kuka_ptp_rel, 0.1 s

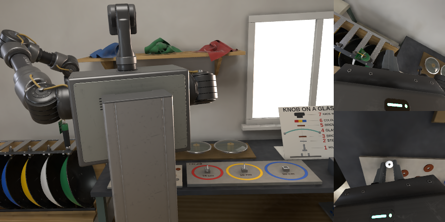R joints 76 -5 -113 53 -65 1 -26, 559 -29 824, 0 0 -100, -4 -100 0, 20. L joints 123 25 -125 115 -56 -26 -5, 632 200 1170, 71 0 -71, 0 -100 0, 0. Torso joints 827. Base. Camera -852 98 1497, 94 -23 -26, -25 -97 -5

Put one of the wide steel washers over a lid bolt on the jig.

R: PTP_REL {A1 0.72, A2 0.46, A3 0.58, A4 1.41, A5 -0.70, A6 -0.23, A7 0.69}
R: GRIP(17.2)
L: PTP_REL {A1 0.04, A2 0.01, A3 0.01, A4 0.09, A5 -0.04, A6 -0.02, A7 0.08}
L: GRIP(0.4)
